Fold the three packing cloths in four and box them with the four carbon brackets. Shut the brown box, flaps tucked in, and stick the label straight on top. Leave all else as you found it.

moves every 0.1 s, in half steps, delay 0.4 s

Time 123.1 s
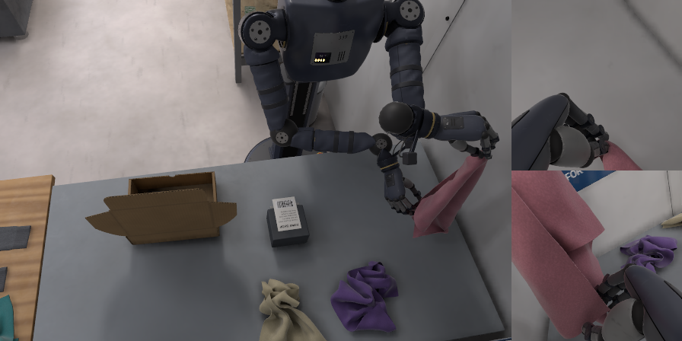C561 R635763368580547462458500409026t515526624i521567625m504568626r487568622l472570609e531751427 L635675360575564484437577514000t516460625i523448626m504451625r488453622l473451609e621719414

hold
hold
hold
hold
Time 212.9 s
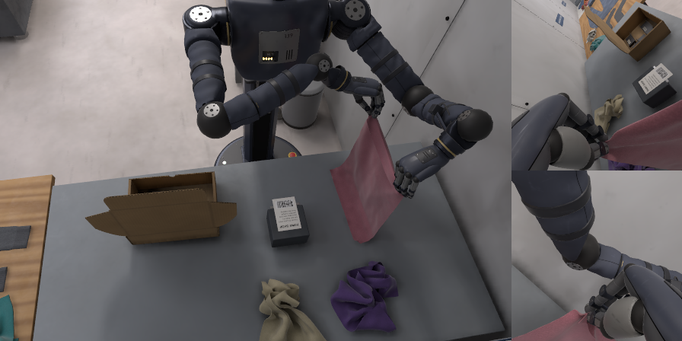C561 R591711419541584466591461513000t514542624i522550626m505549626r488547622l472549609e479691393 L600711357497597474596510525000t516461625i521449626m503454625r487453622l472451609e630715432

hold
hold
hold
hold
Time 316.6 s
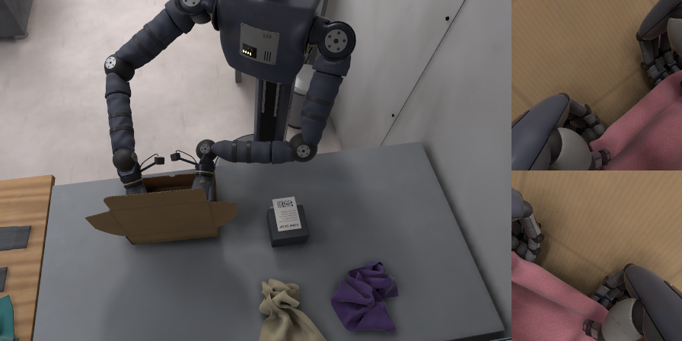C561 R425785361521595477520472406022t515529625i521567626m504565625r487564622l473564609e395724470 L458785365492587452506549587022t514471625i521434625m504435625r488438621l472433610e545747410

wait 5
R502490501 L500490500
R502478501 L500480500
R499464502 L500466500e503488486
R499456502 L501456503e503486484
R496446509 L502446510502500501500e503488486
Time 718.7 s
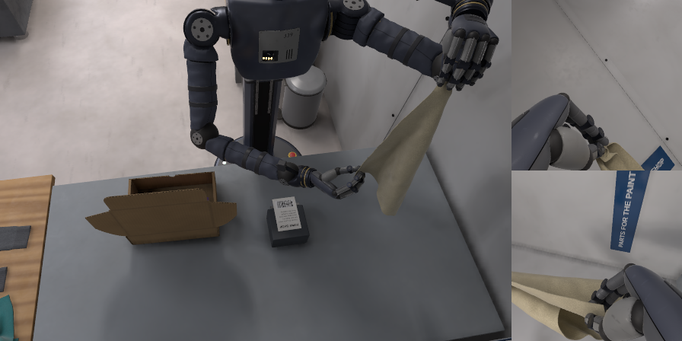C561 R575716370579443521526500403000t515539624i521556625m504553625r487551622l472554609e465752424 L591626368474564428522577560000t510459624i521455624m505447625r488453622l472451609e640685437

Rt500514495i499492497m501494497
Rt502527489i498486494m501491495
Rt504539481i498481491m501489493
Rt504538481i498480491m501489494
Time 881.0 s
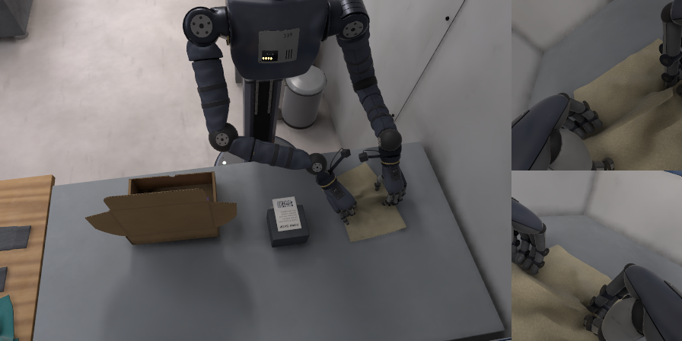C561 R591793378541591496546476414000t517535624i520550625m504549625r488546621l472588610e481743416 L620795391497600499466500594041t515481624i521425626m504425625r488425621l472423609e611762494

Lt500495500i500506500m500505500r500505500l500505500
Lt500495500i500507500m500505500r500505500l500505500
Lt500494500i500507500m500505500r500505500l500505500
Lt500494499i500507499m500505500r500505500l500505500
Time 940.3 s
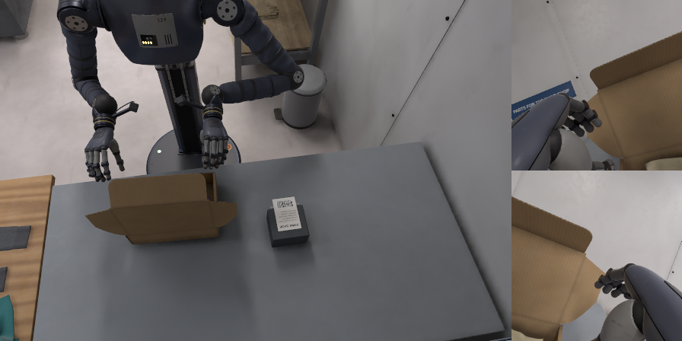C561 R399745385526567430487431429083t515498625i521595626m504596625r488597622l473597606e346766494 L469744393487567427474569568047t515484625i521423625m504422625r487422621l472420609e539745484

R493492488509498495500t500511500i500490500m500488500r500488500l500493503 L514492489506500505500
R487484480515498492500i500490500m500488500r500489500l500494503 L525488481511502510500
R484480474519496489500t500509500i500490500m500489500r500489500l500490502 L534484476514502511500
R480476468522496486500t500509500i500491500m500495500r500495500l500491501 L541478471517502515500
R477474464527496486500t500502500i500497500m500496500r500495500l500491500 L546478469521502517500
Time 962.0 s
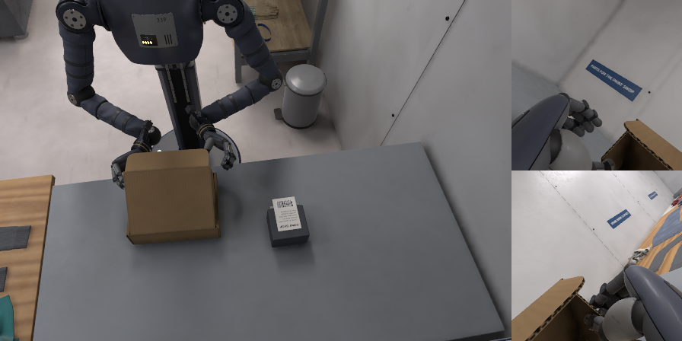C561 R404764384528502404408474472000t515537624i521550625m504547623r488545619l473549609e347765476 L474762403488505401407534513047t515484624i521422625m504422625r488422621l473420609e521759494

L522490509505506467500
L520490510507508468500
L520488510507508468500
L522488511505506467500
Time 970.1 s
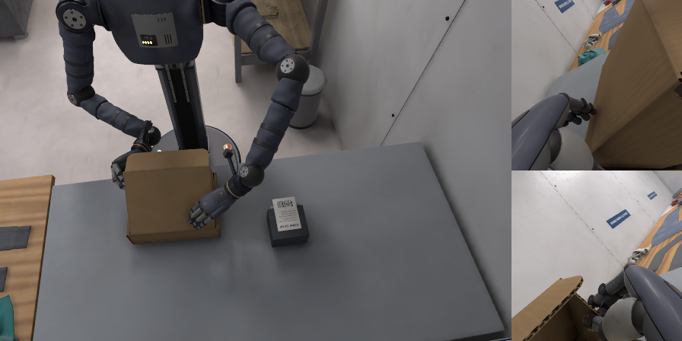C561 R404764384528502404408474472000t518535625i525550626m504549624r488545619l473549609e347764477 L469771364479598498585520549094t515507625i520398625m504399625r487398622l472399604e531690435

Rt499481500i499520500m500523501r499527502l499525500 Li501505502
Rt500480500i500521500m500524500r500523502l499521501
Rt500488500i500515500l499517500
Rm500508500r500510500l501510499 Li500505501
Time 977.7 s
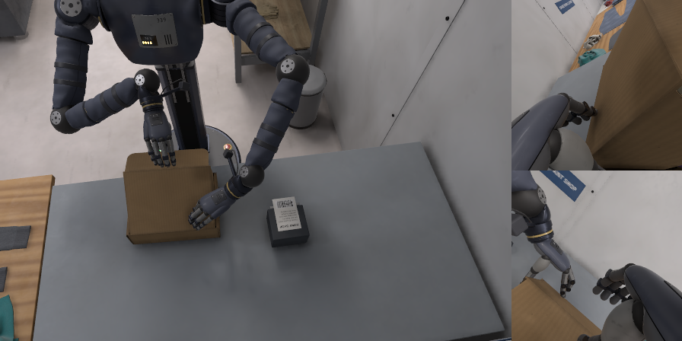C561 R444735394509592463527462412057t515511624i521583625m504583625r487583621l473586609e361735426 L469771364478598498585520549093t515507625i521400626m504399625r487398622l472399604e531690435

Li501503501
Li501504502
Li501505503
hold
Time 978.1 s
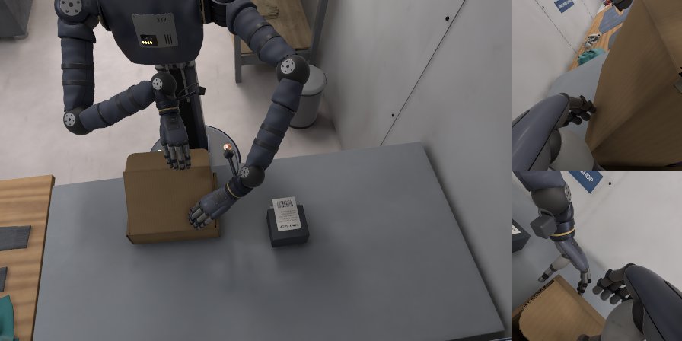C561 R452741395503595469529469409057t515511624i521583625m504583625r487583621l473586609e370735425 L469772364479598498585520549095t515507625i522395623m504399625r487398622l472399604e531690435

R500504500 Li501506502
R500508500
R498512499
R498514499 L499506502i501506502
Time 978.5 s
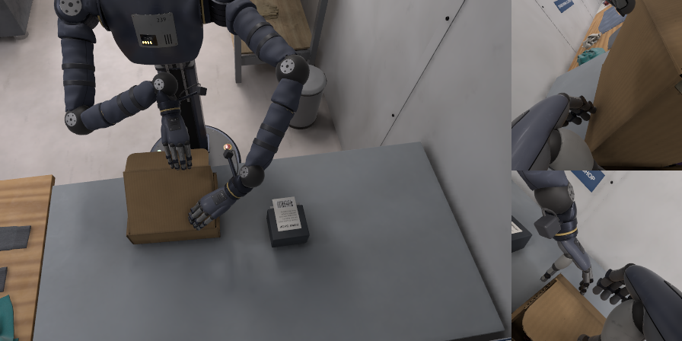C561 R453741395503595469529470409057t515511624i521583625m504583625r487583621l473586609e370735425 L469772364479598498585519549095t515507625i521396624m504399625r487398622l472399604e531690435

R499516502496500500500
R502518505493498501500 L500506504
R500520504489500499500
R498520504487500498500 L501508503
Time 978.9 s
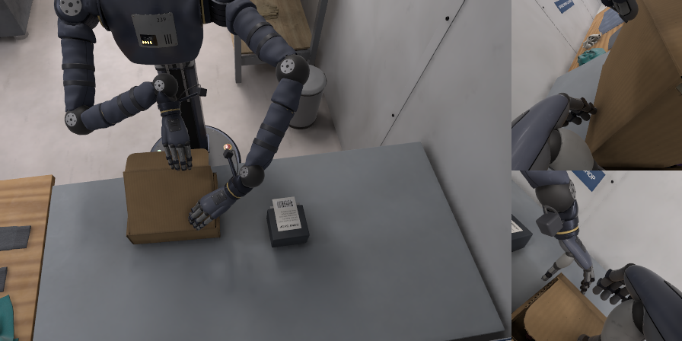C561 R453742395503595469529470409057t515511624i521583625m504583625r487583621l473586609e370736426 L469772364479598498585520549094t515507625i521398625m504399625r487398622l472399604e531690435

R500520504487500498500t500501500 L501508503
R500520504487500498500 Li500506501
R499520502486500497500 L501508503
R499520502485500499500 L501508503
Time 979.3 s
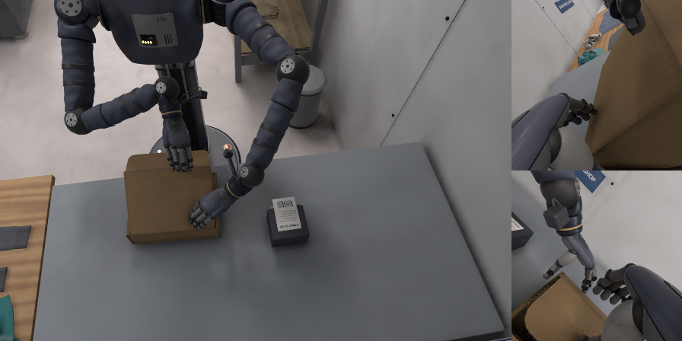C561 R453746396503594465529465411058t515510624i521583625m504583625r487583621l473586609e368738427 L469772364478598498585520549094t515507625i521398625m504399625r487398622l472399604e531690435

R499520502485500499500t500502500
R502520501483500498500 L503506504
R501520498483500498500e491504505 L503508504i501506502
R499522497486500497500t500503500e490504502
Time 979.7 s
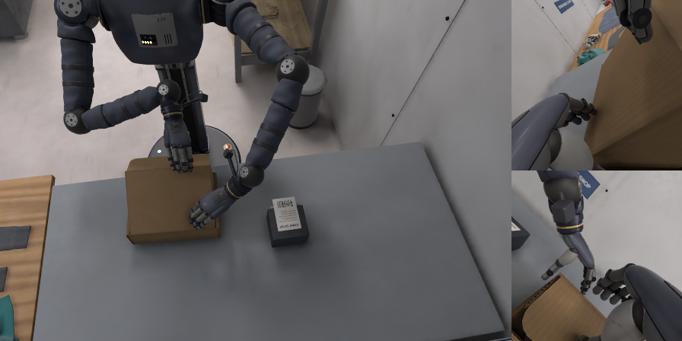C561 R453750396504590456529457415058t515510624i521583625m504583625r487583621l473586609e366740429 L469772364478598498585520549094t515507625i521399625m504399625r487398622l472399604e531690435

R500522496486500497500 L501508503
R500522496485500499500
R500520496485500499500t500504500 L501508503
R501518494485500499500
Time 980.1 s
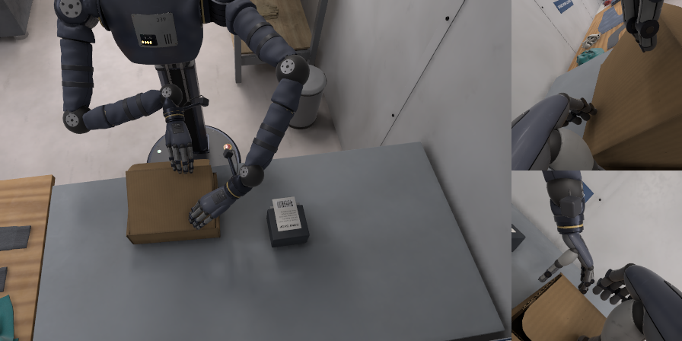C561 R453754397505584446528447420059t515509624i521583625m504583625r487583621l473586609e364742431 L469773365479598498585520549094t515507625i521398625m504399625r487398622l472399604e532691436

R501516494486500497500t500505500 L502508501
R499514493487500498500 L500508500
R499512493489500499500
R500508491t500506500
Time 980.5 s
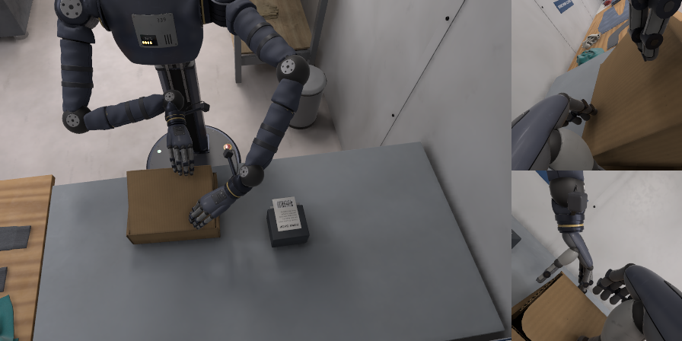C561 R453757396505578437528439426059t515509624i521583625m504583625r487583621l473586609e363743432 L469773365478598498585520549093t515507625i521399626m504399625r487398622l472399604e532691436

R499506493496500500500 L502508501i501506501
hold
hold
Rt500505500
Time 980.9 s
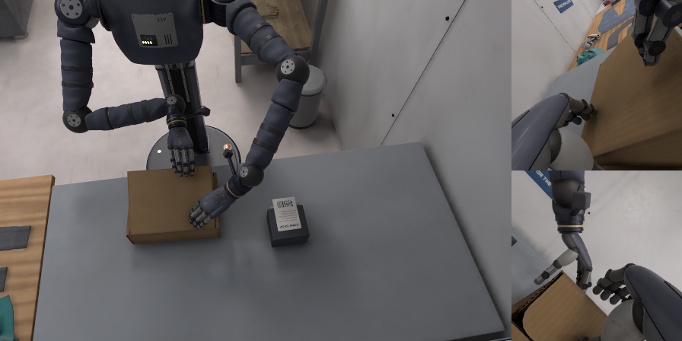C561 R453760396506572431527433431059t515509624i521583625m504583625r487583621l473586609e362745434 L469773365478598498585520549093t515507625i521399626m504399625r487398622l472399604e532691436

hold
R500502491
R501502489
R502500487 L502506501
R502500487
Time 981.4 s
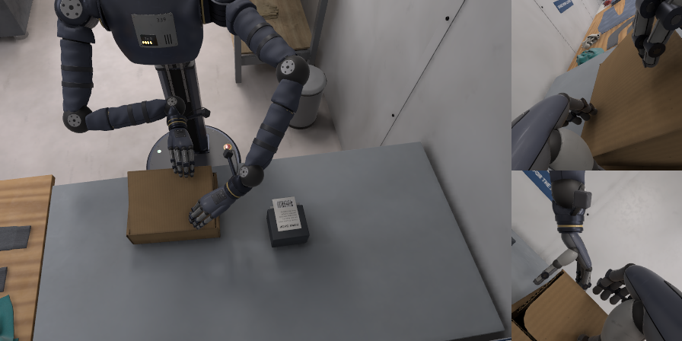C561 R453760395506571430527431433057t515511624i521583625m504583625r487583621l473586609e362745434 L469773365478598498585520549093t515507625i521399625m504399625r487398622l472399604e532691436

R502500487
R500500487
R500500487
Li502506502
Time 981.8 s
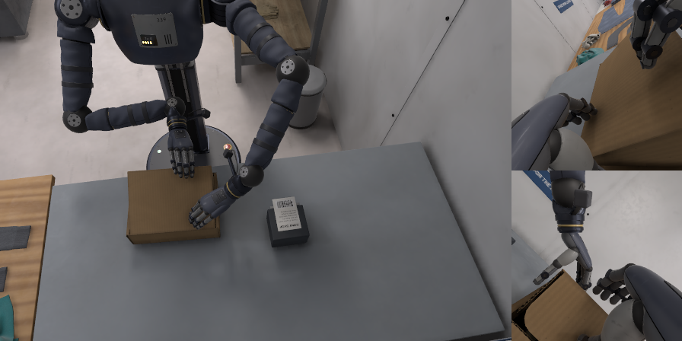C561 R453760395506571430527431433057t515511624i521583625m504583625r487583621l473586609e362745434 L469773365478598498585520549093t515507625i521399625m504399625r487398622l472399604e532691436

R500500491
hold
hold
R499500493500500500500
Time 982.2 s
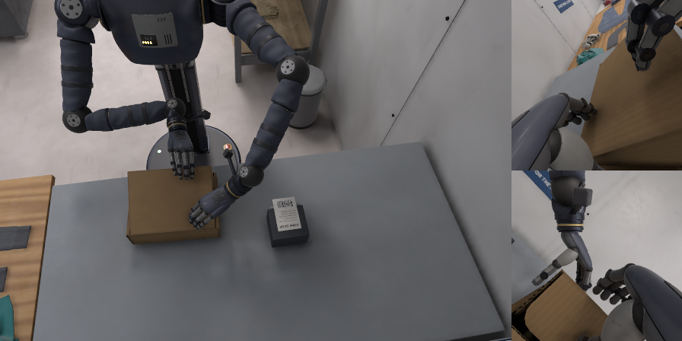C561 R453761393506571430527431433058t515510624i521583625m504583625r487583621l473586609e362744433 L469773365478598498585520549093t515507625i521399625m504399625r487398622l472399604e532691436

R499502493
R499504493503500499500 L499508502
R500508491506500501500t499506500
R500510491508502502500 L501510503
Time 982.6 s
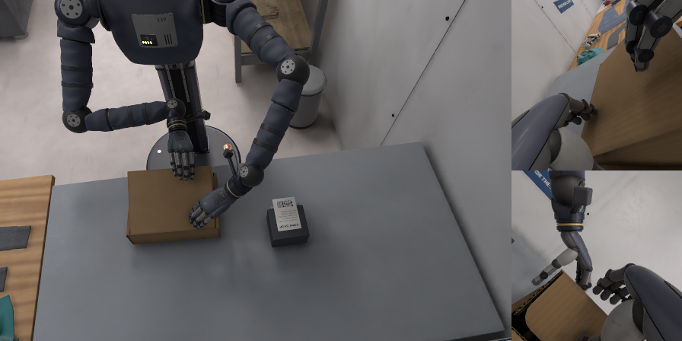C561 R453761393506571430527431433058t515510624i521583625m504583625r487583621l473586609e362744433 L469773365478598498585520549093t515507625i521399626m504399625r487398622l472399604e532691436

R499510493509502500500 L501510503i501506501
R499512493509500500500e499494497 L501510503
R499512493509500500500e500494496 L500512504
R499512493508500502500
R499512493511500501500t500504500 L501510503
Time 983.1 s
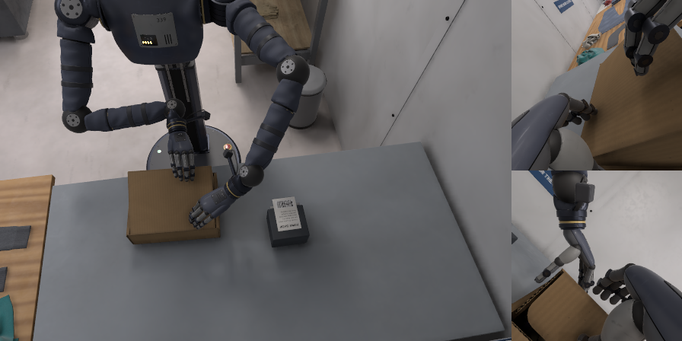C561 R453762393506574433528434430057t515511624i521583625m504583625r487583621l473586609e362744433 L469774365478598497585520549093t515507625i521399626m504399625r487398622l472399604e532691436

R499510493511500501500 L501510503
R501510494511500501500t500503500 L501510503
R501512494509500500500 L501510503
R501510494508500502500 L501510503i501507502
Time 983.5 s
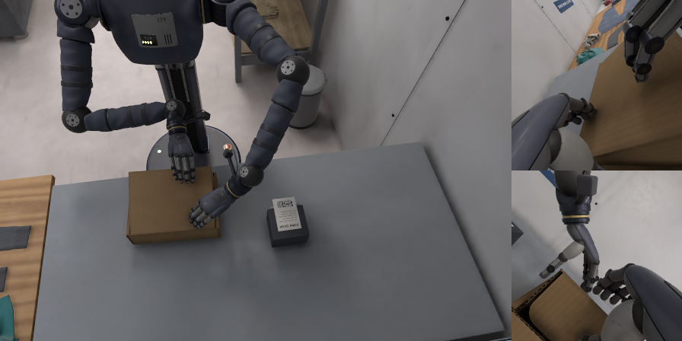C561 R453764393506578438528439426056t515512624i521583625m504583625r487583621l473586609e362744433 L469774366478598497585520549094t515507625i521398625m504399625r487398622l472399604e532692436

R501508494506500501500
R501504494504502500500
hold
hold
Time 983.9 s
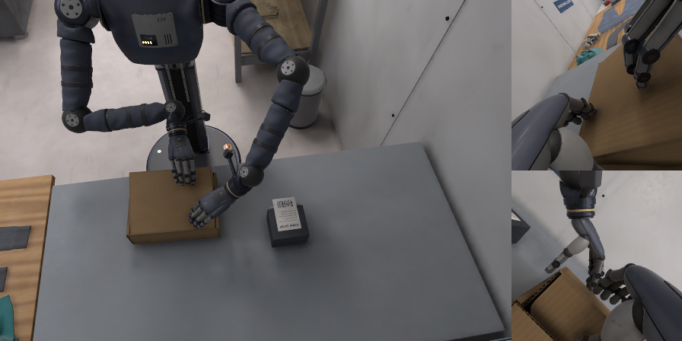C561 R453767393505583444528445421057t515511624i521583625m504583625r487583621l473586609e362744433 L469775366478598497585520549094t515507625i521399625m504399625r487398622l472399604e532692436

hold
R499500497
R499498502502500501500 Li502508502
R498498504503502499500 L501508503
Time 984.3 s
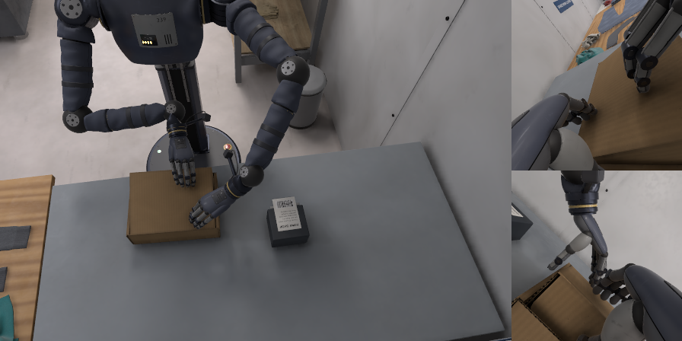C561 R453768393504585447528448419058t515510624i521583625m504583625r487583621l473586609e363744433 L469775366478598497585520549094t515507625i521399625m504399625r487398622l472399604e532692436

R499496506
R498494508503502499500
R496494507503502499500t499505500 Li501508501
R496494507503502499500
R497494510503502499500t499502500
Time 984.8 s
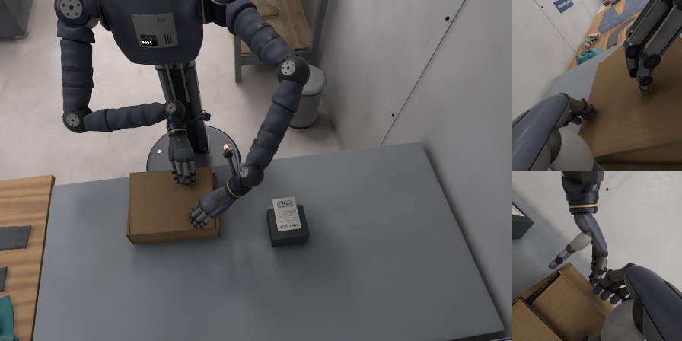C561 R453768393504585448528449419058t516510624i521583625m504583625r487583621l473586609e363745434 L469775366478598497585520549094t515507625i521399625m504399625r487398622l472399604e532692436

R501494512503502499500t500498500
R501496512503502499500t500497500 Li501507502
R499500511503502499500t500496500e503500499
R497502510504504497500e502500501
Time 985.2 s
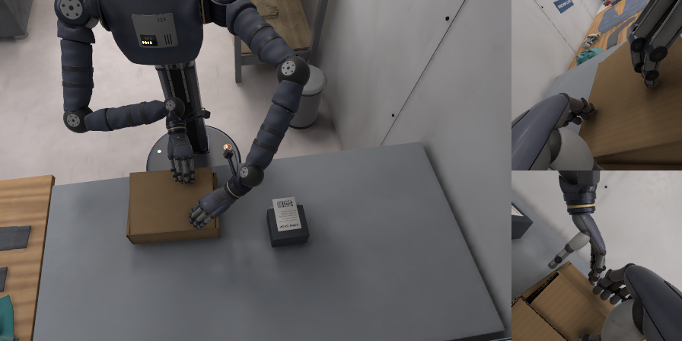C561 R452767395504586449526450417054t515514624i521583625m504583625r487583621l473586609e363745434 L469775366478598497585520549093t515507625i521399625m504399625r487398622l472399604e532692436

R497504510504504497500
R498506508503502499500
R499508506503502499500 Li501507502
R499510506504502500500i500499500
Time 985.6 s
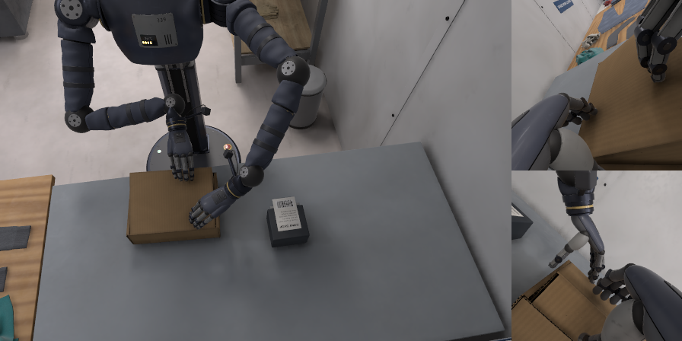C561 R452766398504587451524452416056t515512624i521583625m504583625r487583621l473586609e363746435 L469775366478598497585520549094t515507625i521399625m504398625r487398622l472399604e532692436

R498512504504502500500
R498512504503502499500
R498512504503502499500
R498512504503502499500
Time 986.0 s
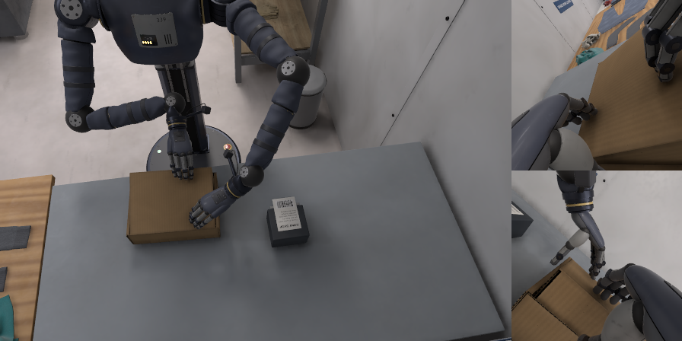C561 R451767400504588453522453414058t514511624i521584625m504583625r487583621l473586609e364746435 L469775366478598498585520549093t515507625i521399625m504399625r487398622l472399604e532692436

R498512504503502499500
R501512503504502500500 L502504501
R501512503 Li500505501
R499510502504502500500 Li500504501
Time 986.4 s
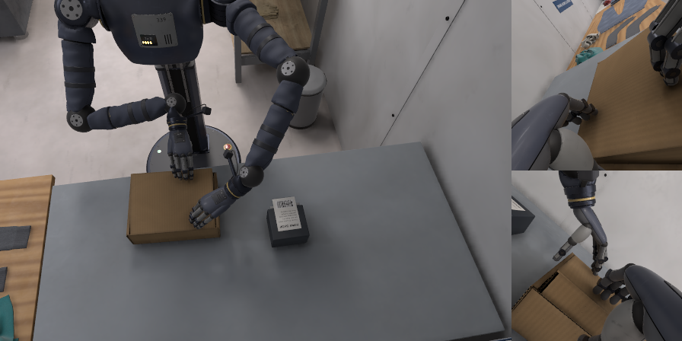C561 R451770401504589455520455413058t514511624i521584625m504583625r487583621l473586609e364748437 L469775366478598498585520549093t515507625i521400626m504399625r487398622l472399604e532692436

R499512502504502500500i500499500 Li500503501
R501512503504502500500
R501512503504502500500 Li500502500
R501512503504502500500
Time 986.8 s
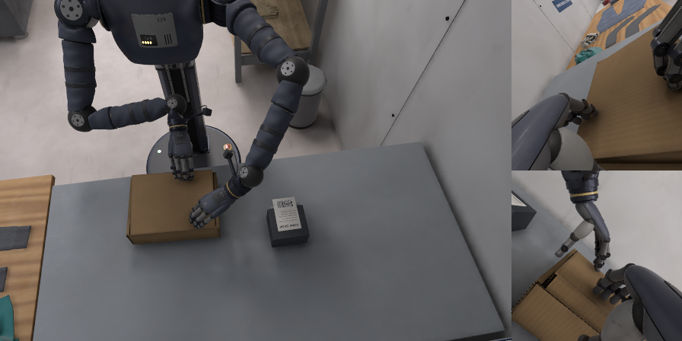C561 R451772401504590457519457412058t514511624i521583625m504583625r487583621l473586609e364749438 L469776366479598498585519549092t515507625i522401626m504399625r487398622l472399604e532692436

R500510500 Li499500500
R500506500m500498500 Li499499500
Li499497499
L498500499
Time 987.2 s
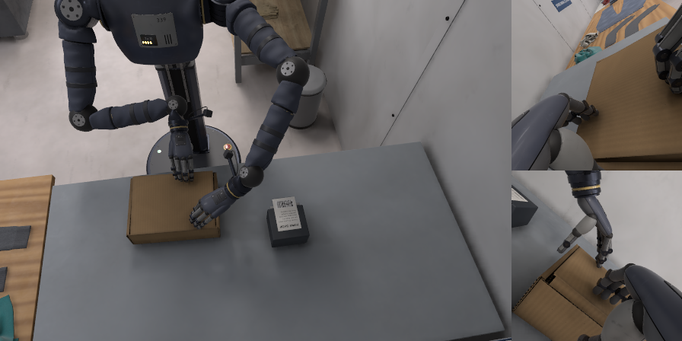C561 R451774402503591460517460410058t514511624i521583625m504584625r487583621l473586609e364749439 L469776366479598498585519549092t515507625i522402627m504399625r487398622l472399604e532692436

hold
Rm500497500
R500504500503500499500 Li500499500
R500506500
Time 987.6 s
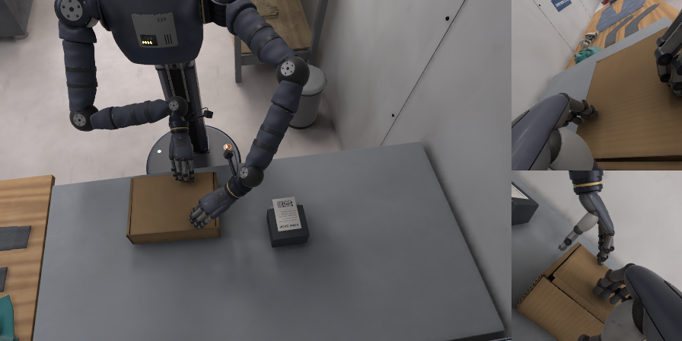C561 R451775402503592460517460410058t514511624i521583625m504584625r487583621l473586609e364750439 L469776366479598498585519549092t515507625i521402626m504399625r487398622l472399604e532692436

R499508502
R500508500
R500508500502500501500
R500508500
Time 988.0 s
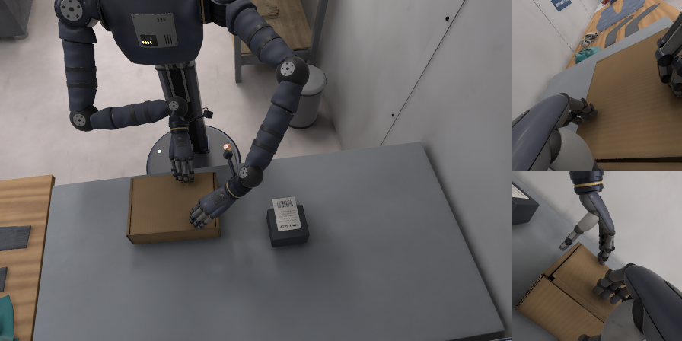C561 R451776402503592461517461410058t514511624i521583625m504584625r487583621l473586609e364750439 L469776366479598498585519549093t515507625i521399625m504399625r487398622l472399604e532692436

R500508500e499498497
R500508500e497498496
R500508500
R500510500502500501500
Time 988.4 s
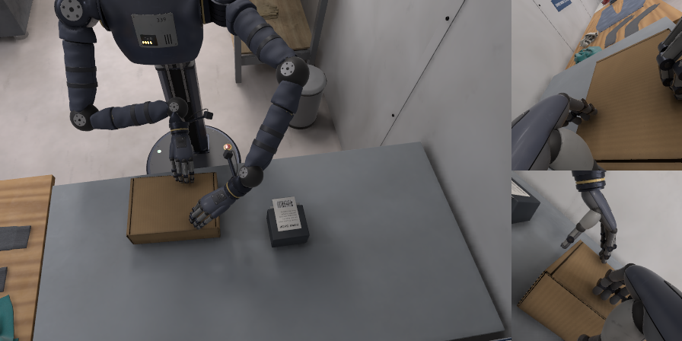C561 R451777402503592462517462409057t514511624i521583625m504583625r487583621l473586609e364750440 L469776366479598498585519549094t515507625i521399625m504399625r487398622l472399604e532692436

hold
L503500499
Rm501497500
hold
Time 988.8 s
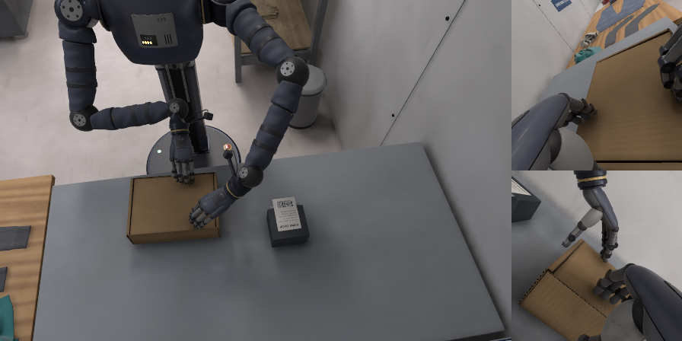C561 R451778402503592461517461409057t514511624i521583625m504583625r487583621l473586609e364750439 L469776366479598498585519549094t515507625i521399625m504399625r487398622l472399604e532692436

Rm501496500
R500502500
R500492500
R496478498
R489462495m500499500
R474456490501494498500m499502500
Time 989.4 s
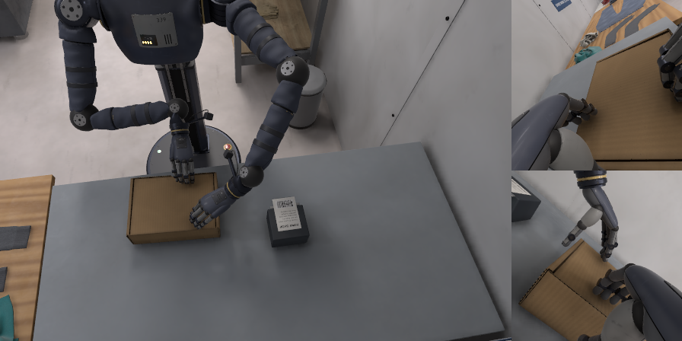C561 R451778402503592461517461409058t514511624i521583625m504584625r487583621l473586609e364750440 L469776366479598498585519549094t515507625i521399625m504399625r487398622l472399604e532692436

R458458482502486496500m499503500e438472481
R447464476503482495500e419464483 L496500500
R442466472503482495500e413462491
R442470474502482496500e412460497
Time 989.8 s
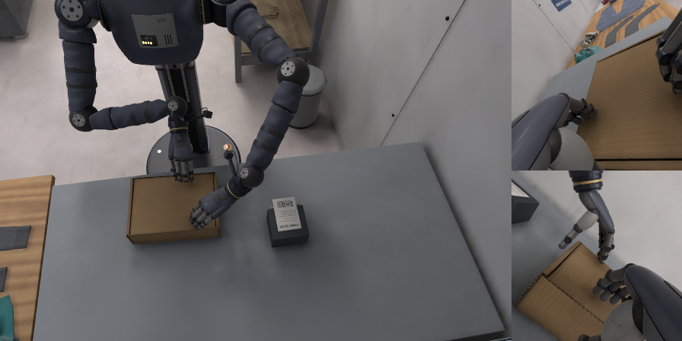C561 R450774402503593462517462409056t514511624i521582625m505580625r487583621l473586609e364749438 L469776366479598498585519549094t515507625i521399625m504399625r487398622l472399604e532692436

R443470475500482496500e412456502
R444470473501480494500
R445472471503480495500
R445476467502480496500
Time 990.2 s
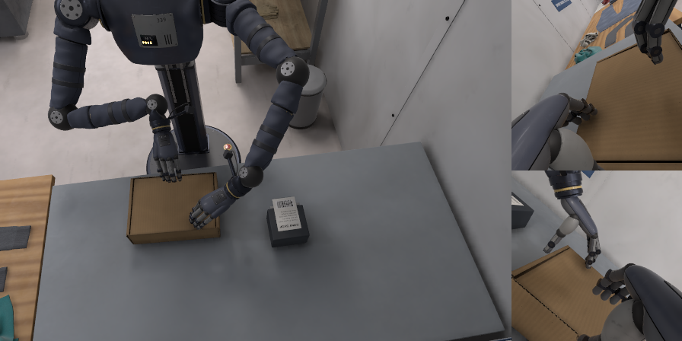C561 R440766397510593464526463411057t514511624i521582625m504583625r487583621l473586609e348743436 L469776366479598498585519549094t515507625i521399625m504399625r487398622l472399604e532692436

R446480465500478500500
R446480460502478501500
R447482458502478501500
R453484459502480501500
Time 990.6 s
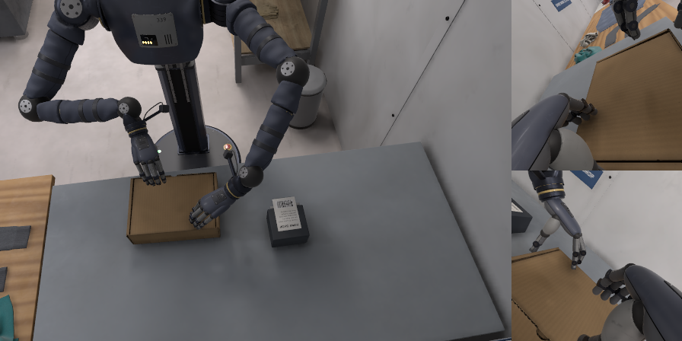C561 R429760391518593467537463415057t514511624i521582625m504583625r487583621l473586609e330733437 L469776366479598498585519549094t515507625i521399625m504399625r487398622l472399604e532692436

R458488464502480501500e463444507
R466490470500484500500e474452503
R473492478500488500500
R486494489
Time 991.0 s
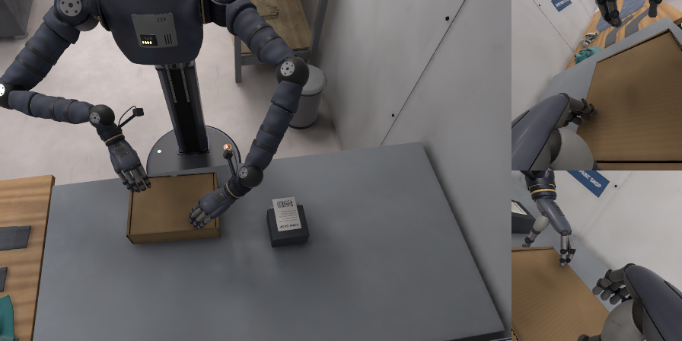C561 R417756383522593471551463422057t514511624i521582625m504583625r487583621l473586609e316721440 L469776366479598498585519549094t515507625i521399625m504399625r487398622l472399604e532692436

R495496496500498500500
L502500501
hold
Li500501500m500501500l500497499
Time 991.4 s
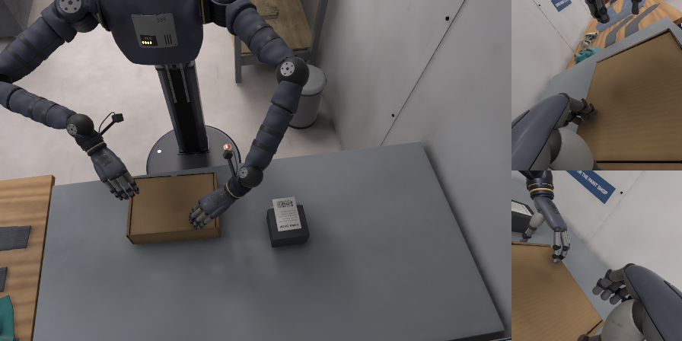C561 R410754377525593474560464429057t514511624i521582625m504583625r487583621l473586609e310711441 L469776366479598498585519549094t515507625i521399625m504399625r487398622l472399604e532692436

L500492500498498499500t500492500i500509500m500509500r500509500l500503502
L501482503498496499500t500489500i500512500m500512500r500512500l500506503
L502466505496494500500t500490500i500511500m500512500r500511500l500510505
L505452507494492499500t500491499i500510500m500512500r500512500l500511504
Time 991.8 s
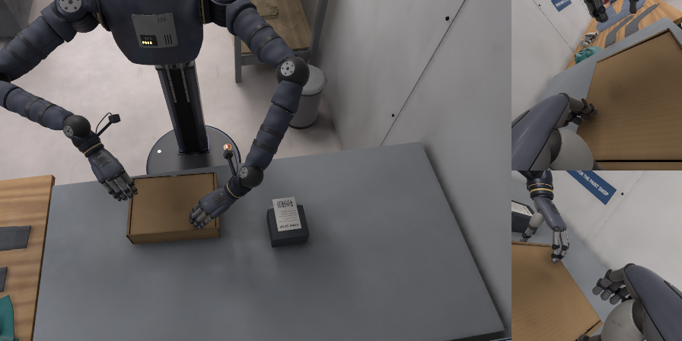C561 R409753377526593475561464429057t514511624i521582625m504583625r487583621l473586609e310710441 L469776366479598498585519549094t515507625i521399625m504399625r487398622l472399604e532692436

L514446511493490501500t500505500i500511500m500512500r500512500l500511502
L527448518493486501500i500510500m500512500r500512500l500512501
L535460519490480502500t500495500i500499500m500499500r500503500l500505500
L531474518486476502500t501478499i500502500m500499500
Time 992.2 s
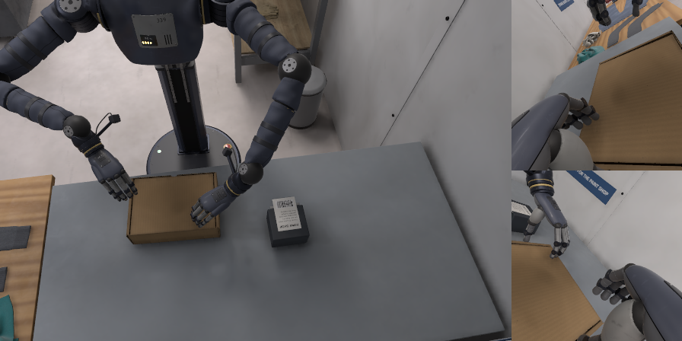C561 R409753376526593475561464429057t514511624i521582625m504583625r487583621l473586609e310710441 L469772366480598496584520551072t515497625i521411626m504410625r487409622l472405607e533689437

L531486518485474504500t500495500i500504500m500503500r500502500l500503500
L533488518484472506500t500495500i500505500m500505500
L538490523484470506500t500498500i500502500m500501500
L540488524483472503500t501482497i500506498m500501499
